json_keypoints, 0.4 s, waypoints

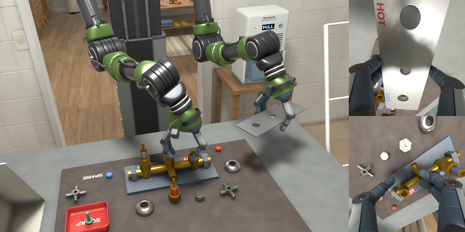R 636 27 129, 0 -9 -100, -49 -87 8, 47, tips 0 -33 145, 12 32 146, -12 32 147. L 577 329 153, -1 0 -100, 92 40 -1, 56, tips 0 38 145, 12 -35 146, -12 -35 146. Base. Camera 1346 -131 693, -84 17 -51, 22 98 -4
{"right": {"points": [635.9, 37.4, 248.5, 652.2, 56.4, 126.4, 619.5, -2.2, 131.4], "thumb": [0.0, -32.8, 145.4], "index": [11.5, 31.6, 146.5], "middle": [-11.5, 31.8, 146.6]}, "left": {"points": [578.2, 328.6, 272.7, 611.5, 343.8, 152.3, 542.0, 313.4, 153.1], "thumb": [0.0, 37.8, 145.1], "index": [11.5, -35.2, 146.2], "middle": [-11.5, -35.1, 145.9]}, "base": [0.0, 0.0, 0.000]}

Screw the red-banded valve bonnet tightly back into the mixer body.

{"right": {"points": [693.0, -7.2, 242.1, 712.1, 12.3, 120.5, 666.1, -36.8, 124.1], "index": [11.5, 32.1, 146.3], "middle": [-11.5, 31.9, 146.5]}, "left": {"points": [578.1, 328.5, 273.4, 604.6, 340.7, 153.1, 548.8, 316.3, 153.8], "thumb": [0.0, 30.2, 144.0], "index": [11.5, -30.6, 145.4], "middle": [-11.5, -31.0, 145.6]}}
